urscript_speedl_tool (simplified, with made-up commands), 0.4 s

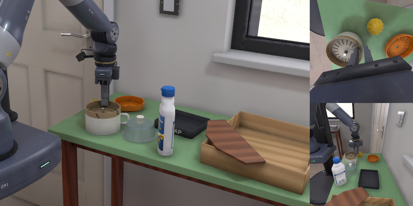R -139 485 1264, 0 100 0, 3 0 100, 18. Base. Camera 1277, 2 36 93, 100 -4 0

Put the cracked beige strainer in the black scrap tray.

speedl(in_tool([0.000, 0.000, 0.000, 0.00, 0.00, 0.00]), a=5)
rq_move(251)
set_base([0.000, 0.000, 0.000])
